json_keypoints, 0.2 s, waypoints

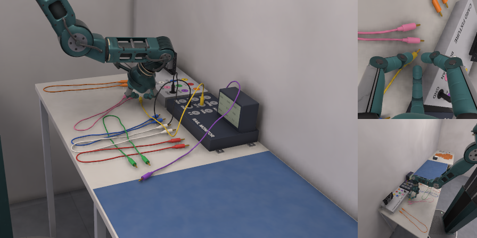R 482 -79 35, 48 45 -75, 87 -35 35, 18, tips 0 -18 152, 14 8 152, -16 9 152. Base. Camera -589 -1072 677, 71 54 -45, 63 -77 6
{"arm": {"points": [424.7, -132.4, 124.9, 465.7, -71.8, 27.9, 499.1, -85.4, 41.1], "thumb": [0.0, -18.1, 152.2], "index": [14.3, 8.3, 152.0], "middle": [-15.5, 9.0, 152.4]}, "base": [0.0, 0.0, 0.000]}

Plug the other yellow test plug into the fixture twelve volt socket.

{"arm": {"points": [426.8, -131.0, 113.3, 467.4, -70.7, 16.1, 500.4, -83.9, 28.9], "thumb": [0.0, -17.1, 152.2], "index": [14.6, 8.4, 152.0], "middle": [-14.5, 9.0, 152.4]}}
